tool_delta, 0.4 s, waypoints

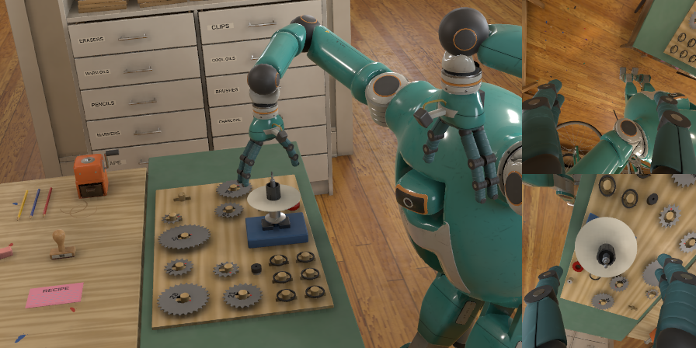R -46 898 1700, -1 100 -1, -84 -2 -54, 126, tips 0 -76 144, 12 76 145, -12 76 146. L 270 621 1127, 0 100 0, -42 0 91, 126, tips 0 75 145, 12 -74 147, -12 -74 147. Base. Camera 1092, -3 47 88, 100 7 0

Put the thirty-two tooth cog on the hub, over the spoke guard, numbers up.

R459565500500499511500t500500500i500500500m500500500 L501500500500500500500 B500500500
